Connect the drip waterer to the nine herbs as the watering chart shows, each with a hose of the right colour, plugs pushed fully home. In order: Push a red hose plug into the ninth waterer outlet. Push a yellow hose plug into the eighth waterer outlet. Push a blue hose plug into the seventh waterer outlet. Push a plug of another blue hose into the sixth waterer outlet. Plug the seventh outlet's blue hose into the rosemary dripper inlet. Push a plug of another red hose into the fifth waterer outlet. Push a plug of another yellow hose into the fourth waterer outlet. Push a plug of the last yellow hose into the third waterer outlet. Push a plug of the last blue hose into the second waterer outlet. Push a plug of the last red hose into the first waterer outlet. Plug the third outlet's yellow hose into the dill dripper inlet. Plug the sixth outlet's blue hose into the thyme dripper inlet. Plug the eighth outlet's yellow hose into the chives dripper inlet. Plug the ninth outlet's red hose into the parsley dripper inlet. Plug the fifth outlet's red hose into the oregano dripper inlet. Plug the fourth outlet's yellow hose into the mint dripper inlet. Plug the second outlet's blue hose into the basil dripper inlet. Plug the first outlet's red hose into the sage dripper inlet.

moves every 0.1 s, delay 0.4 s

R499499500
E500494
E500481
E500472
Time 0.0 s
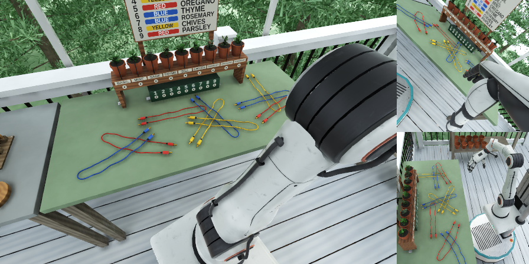C551 R611633350499600500445500583136t521485675i530648677m506649678r482650673l460647646e544535287 E467550

E500475
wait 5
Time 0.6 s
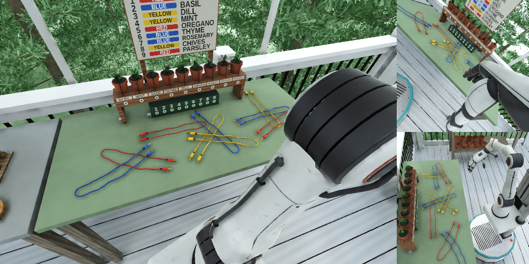C545 R611635349499600500445500583136t521485675i530648677m506649678r482650673l460647646e544537286 E467545

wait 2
Ri499500500m500493500r500499500
Ri496500500m500459494r500474501l501492504
Ri494500500m501425465r501433484l504456508
Ri493500499m503431440r503415443l509417484
Rm504464441r503445429l509424442
Rm502490467r502482447l505464438
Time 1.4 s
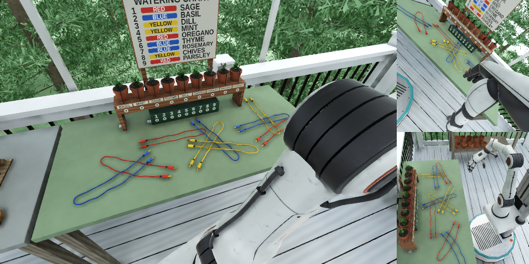C544 R611635349499600500445500583136t521485675i530648677m506647678r482649673l460647646e544537286 E467544

Rm500498488r501499479l500496462
Rr500500493l501501490
Rt500502500i500499500r500500497l501500495
R499493500496500506500t500507501i500494500
R500486501492500512500t500512501i500492500
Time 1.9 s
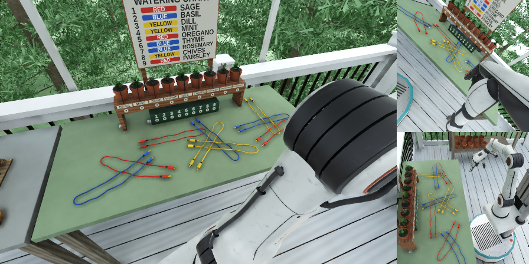C544 R611635349499600500445500583097t521484675i521643678m509562608r485557598l469554593e544537286 E467544

R501484501490500515500t500515501i500492499
R501485501490500515500t500513500i500491499
R500491501493500510500t500512500i500490500
Rt500512500i500488500
Rt500512500i500488500
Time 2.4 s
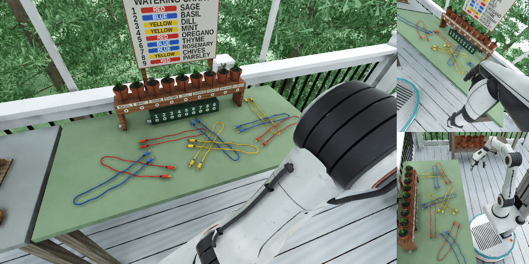C544 R610631349488599492445500583082t522495677i521634679m508562606r486557594l470555585e548539288 E467544

Rt500510500i500489496
Rt500509496i500488487
Rt500509489i502488479
R498499500t501510483i502490485
R497498500t500505488i502490493
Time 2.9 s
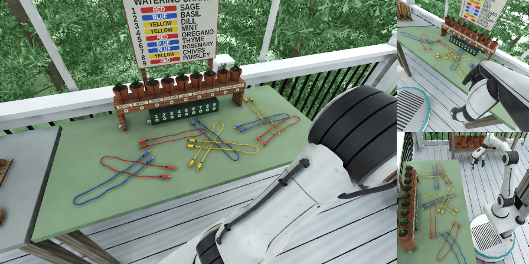C544 R610628348477596484445500583055t522514677i522618678m508562606r486557594l470555585e556543292 E467544

Rt500504490i501490499
Rt501508494i500494499
Rt502511496i501495500
Rt502509499
Rt501506500i500497500 B501499498
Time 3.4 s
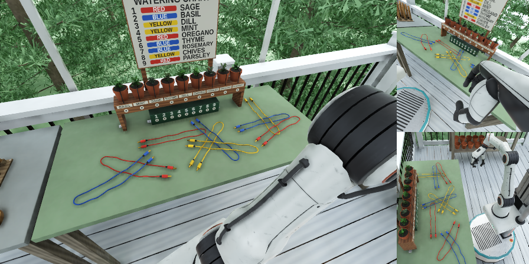C544 R610628348477596484445500583029t523530661i524598657m509562606r486557594l470555585e556542292 E467544

Rt500501500 B504493486
R499500500t500501500 B510484469
Rt500498499 B515476454
Rt500502498i500496498m500500498r500500498l500501498 B517471444
Rt500501500i500499500m500500499r500501500l500500499 B517470443
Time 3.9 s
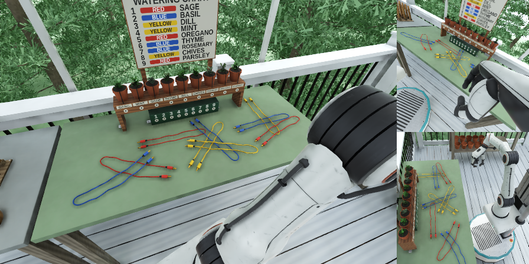C544 R610628348477596484445500583012t524542655i525589657m509562606r486557594l470555585e555542292 E467544

Rt500502501i500501500m500500501r500500501 B515474450
Rr500500501l501500501 B511482464
B506492482
hold
Ri500499500
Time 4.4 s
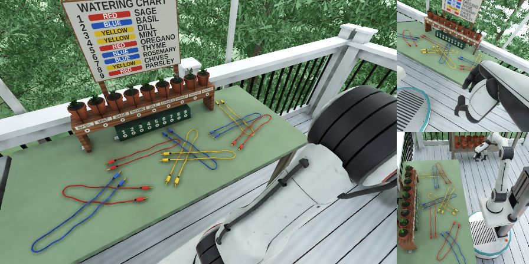C544 R610628348477596484445500583010t524543654i525588656m509562604r486557593l469555584e554542291 E467544

hold
hold
hold
hold
R486507515500498501500
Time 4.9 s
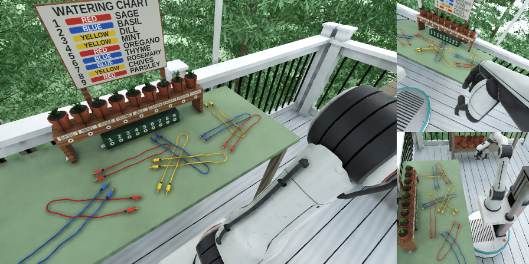C544 R609628348477596484445500583010t524544655i525589657m509562606r486557594l470556585e555542292 E467544

R473514531499496501500
R467518537498495501500
R467517536499495502500
R468517535499496502500
R468517536500496502500
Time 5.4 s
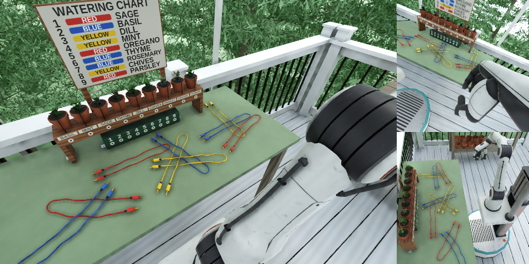C544 R607629351476596484444499583010t524544655i525589657m509562606r486557594l470556585e555543293 E467544

R467517536500496501500
R468517535500496501500
R468516536500496502500
R469517535500496502500
R468517535500495501500
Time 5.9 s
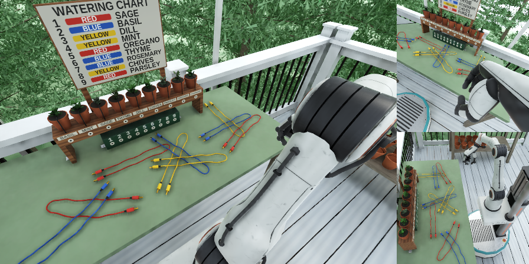C544 R590639370474594478436501577010t524544655i525589657m509562606r486557594l470556585e554545302 E467544

R468517535500496501500
R468517536500496502500
R468517536500496502500
R469516535500496502500
R468517535500496501500
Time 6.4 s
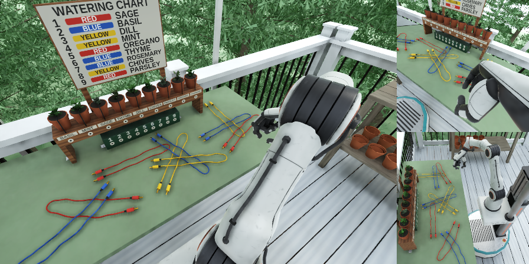C544 R571649391474592472428502570010t524544655i525589657m509562606r486557594l470556585e554550315 E467544

R468519536500496501500
R470521533500496502500
R478529525501497502500
R485535516501498501500
R493524507
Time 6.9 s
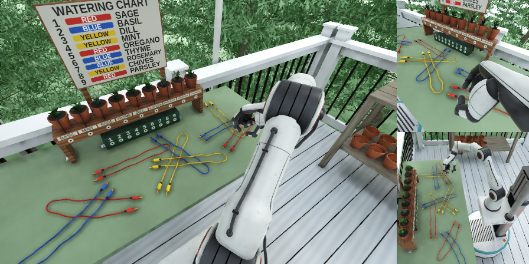C544 R554659411474591466423502563010t524544655i525589657m509562606r486557594l470556585e552560330 E467544

R498508501
hold
hold
hold
hold
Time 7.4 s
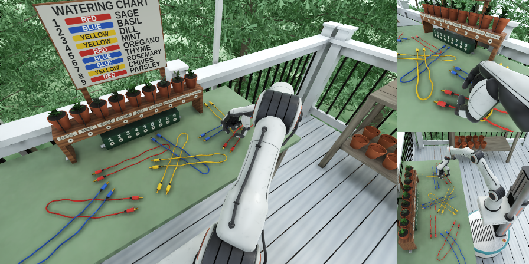C544 R545673420474589464419501559010t524544655i525589657m509562606r486557594l470556585e551573342 E467544

R501499499
R501499498
R501499498
hold
hold
hold
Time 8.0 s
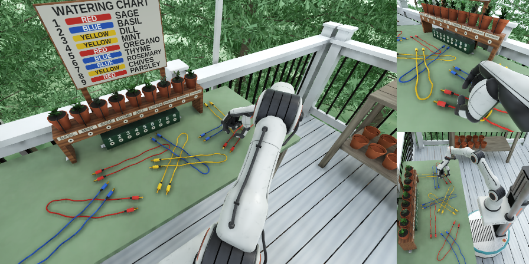C544 R545673420474590465420500559010t524544655i525589657m509562606r486557594l470556585e551572342 E467544

R491504491500498500500
R482509482500496500500
R478510479500495500500
R480509481500495500500
R488509489
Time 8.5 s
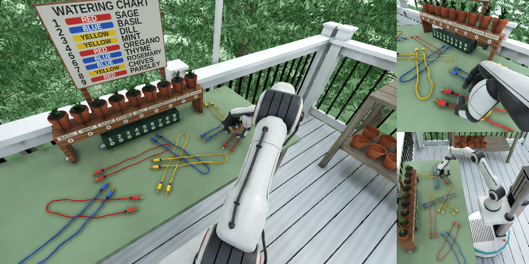C544 R545673420474590465420500560010t524544655i525589657m509562606r486557594l470556585e551572342 E467544

R496509495
R500506499
R499503500
R496501502500503500500
R494501503500506500500
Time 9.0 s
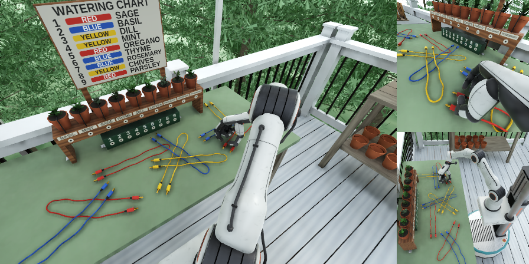C544 R536679411477590463415500553010t524544655i525589657m509562606r486557594l470556585e548568340 E467544

R493500504500506500500
R493500505500506500500
R493501506501506500500
R493502505501505500500
R496504501
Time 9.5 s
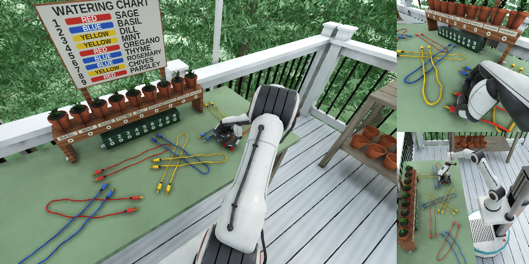C544 R535681413475590464419501558010t524544655i525589657m509562606r486557594l470556585e547569341 E467544

R499505499t500501500
R500505497
Rt499500500
hold
hold
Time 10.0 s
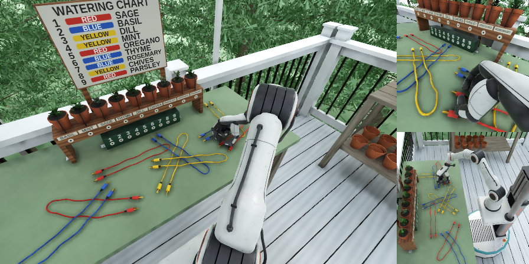C544 R532682416472590465423501564010t525544655i525589657m509562606r486557594l470556585e546568341 E467544

hold
R499504497503500500500
R499504496505500498500t498499500
R500504496t498498500
hold
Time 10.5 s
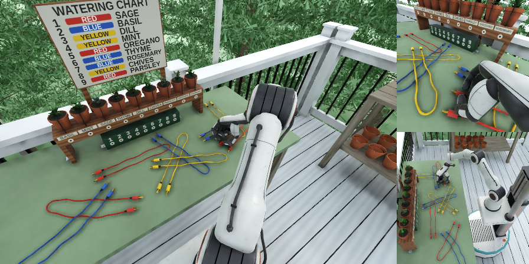C544 R532682416473590465423502564009t525545654i525589657m509562606r486557594l470556585e546568341 E467544

hold
Rt499497501
R500504497t499498502
Rt500504501i501495500
hold
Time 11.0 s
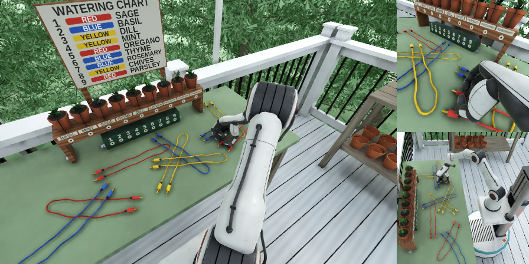C544 R532682416476592468423502564008t524545654i525589657m509562606r486557594l470556585e545565339 E467544

Rt500504500i500495500
Rt500502500i500495500
Ri500495500
Rt500503500i500499500
Rt500500499i500499499m500500499r500500499l500500499
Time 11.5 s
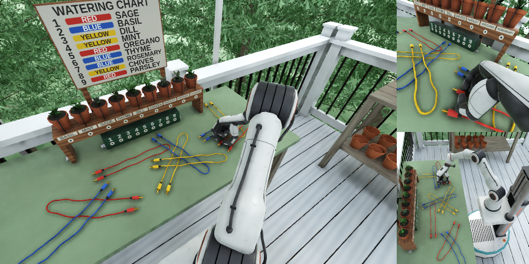C544 R532683416476592468423502564003t525549654i526585657m509562606r486557594l470556585e545566339 E467544

Rt500501498i500497498m500500496r500500496l500500496
Rt500501499m500499495l501500496
Rt500503500m500500495r500500496l501501496
Rm500500495r500500496l501501496
Rt500502500m500500496r500501496
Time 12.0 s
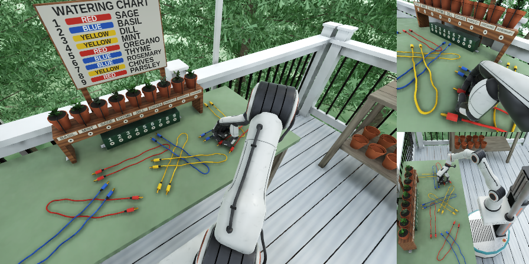C544 R532683416475592469423500564000t525551654i526582657m509562606r486557594l470556585e545566339 E467544

Ri501497499m500500496r500501496l500501497
R499497499t500507497i501492497m500501497
R499493499t501513494i502487493m500501497r500502498l500501498
R500488499t502514494i503487493m500501497r500501497l500501498
R500485499t502509496i502492496m500501496r499501497l500501497
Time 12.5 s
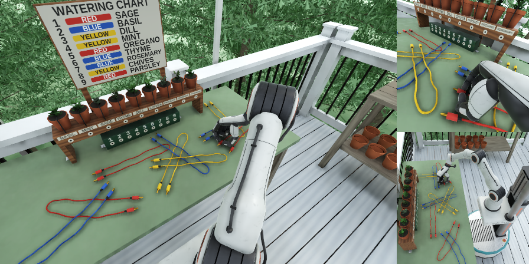C544 R532683416475592469423500564000t525551654i526581656m509561597r486557586l470557578e545566339 E467544

R498480499501507497500t501506498i501494498r499501497
R495472499502517494500m500501497l500501498
R490467501502523492500t501507497i500493496r500502498
R484468504501525491500t502509496i502491495
R478472506500524491500t502510495i502489494
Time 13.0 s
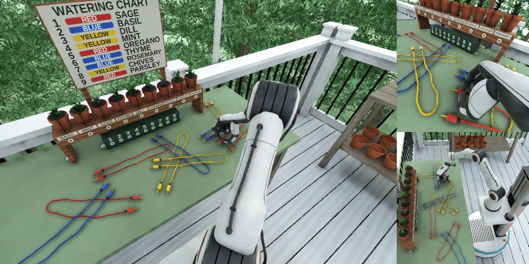C544 R532679415475592469423500564000t524552654i527580656m509563592r486559582l469559574e545564338 E467544

R474475507500524492500t502512494i502488493
R472479508500524494500t502514493i502487492
R472485508500522496500t503515493i503485492
R474490508501521497500
R476493507502518497500t503516493i503484492
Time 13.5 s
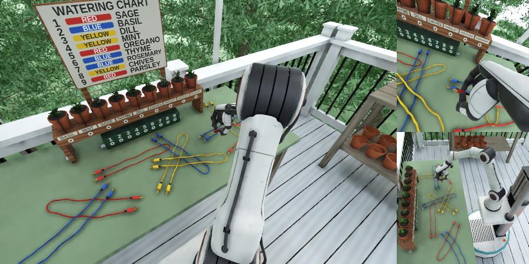C544 R524663419478596481460509591000t524552654i526580656m509564589r486561579l469560572e534546319 E467544

R478496506502515498500t503517492
R479498506502515499500
R481499506502514500500
R484500505503511500500
R486501504503510500500
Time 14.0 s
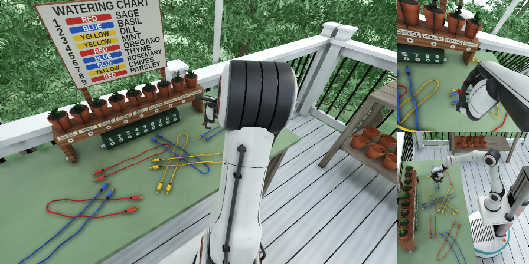C544 R511657423478597490499510599000t524552654i526579656m509564589r486561579l469560572e523540308 E467544

R486501503502510500500
R486500504502511500500
R487502504503510500500
R488504503504510500500
R488505502503510501500
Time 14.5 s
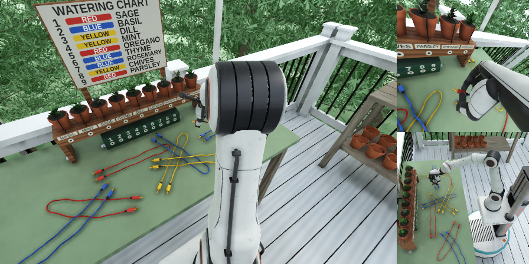C544 R501657427477597499523507597000t524552654i526579656m509564589r486561579l469560572e519539306 E467544

R488503503503509501500
R489503503504509500500
R488505503504510500500
R488509503505512500500
R488510504506512500500
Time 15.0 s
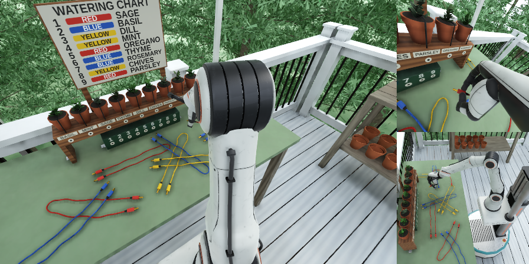C544 R495659429477597507539502592000t524552654i526579656m509564589r486561579l469560572e515539307 E467544

R487510504506512500500
R486514504507515499500
R481520506510520499500t504515493i503486492
R478525512512520498500t504517492i503485491
R478527518510517497500
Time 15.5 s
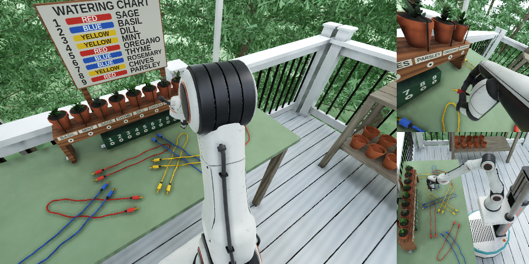C544 R488663432479596520557495582000t524552654i526579656m509564589r486561579l469560572e510541310 E467544

R484522516507512498500
R493511507
hold
hold
Rt503513494i503488494
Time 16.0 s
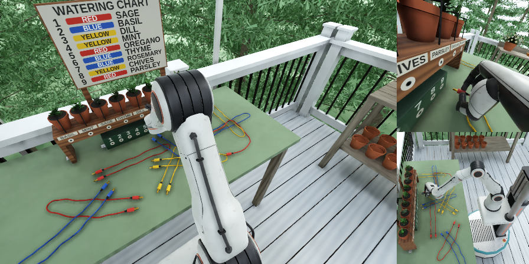C544 R479674439492591541579481558000t525552654i526579656m509564589r486561579l469560572e496551323 E467544

Rt502508496i501492496m500501499r499501498l500500499
Rt502507497i501493497r500501499
R501499500l501500500
Rm500499501
hold
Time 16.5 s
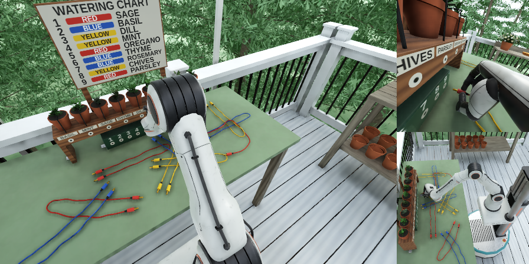C544 R477677441494590544582479554000t525552654i527579656m509564589r486561579l469560572e492555326 E467544

R501499499
hold
hold
R497500506499502499500
R494500512498504499500
R493501512t502509497i501492496r499500500
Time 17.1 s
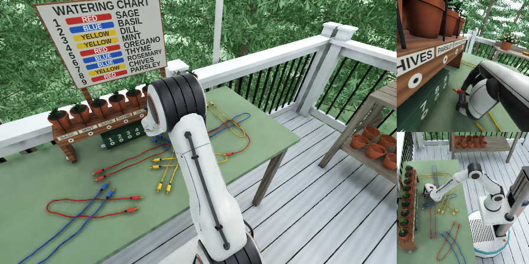C544 R477677441494590544582479554000t525552654i526580657m509564589r486561579l469560571e493555326 E467544

R494499509t502510496i502490495
R496498506t502512495i502489494
R497498505t502508496i501493496
R497499503501500500500t502507497
R498498502
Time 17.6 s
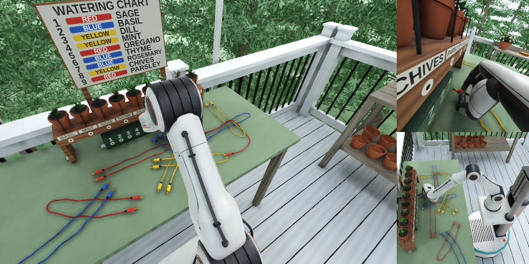C544 R476677445496591542583479551000t525552654i526580657m509564589r486561579l469560571e490558329 E467544

R498497502
R498497502
R498498502
R498498503t502509496i502491495
R498498503t503511495i502489494
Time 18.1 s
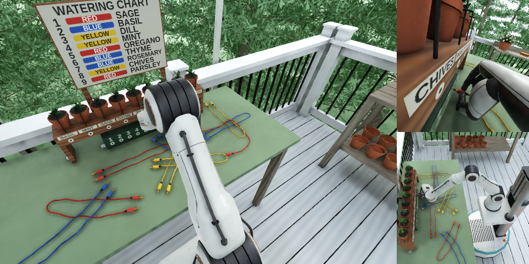C544 R473677448497590543583479551000t525552654i526580657m509564589r485561579l469560572e489560331 E467544

R497498503t503513494i502488493
Rt504514493i503486492
R499499501t504516492i503485491
Rt504517492i503484491
hold
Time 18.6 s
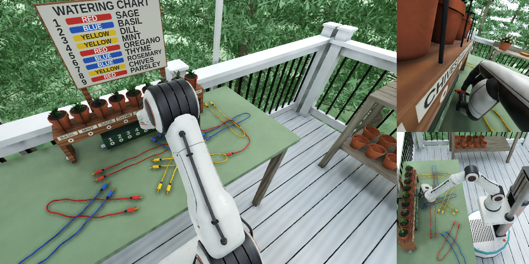C544 R473676449497590543583479551000t524552654i526580656m509564589r485561579l469560572e489561331 E467544

Rt503513494i503488494
R500499500t501504498i501496498
R501499499t500499500i500501500l500500501
Rt500498500l500500501
R501499499t500498500i499501500l501500500
